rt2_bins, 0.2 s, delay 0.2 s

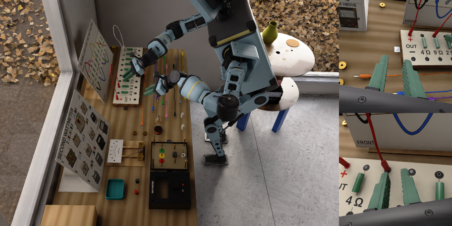R 670 99 77, 74 27 -62, 34 -94 0, 19. L 525 328 187, 75 -15 -64, -20 -98 -1, 24. Base. Camera 458 1596 1420, -3 -67 -74, -100 0 4

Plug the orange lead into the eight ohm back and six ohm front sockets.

0 111 95 132 101 147 146 211 131 135 117 153 151 109 199 128 128 128
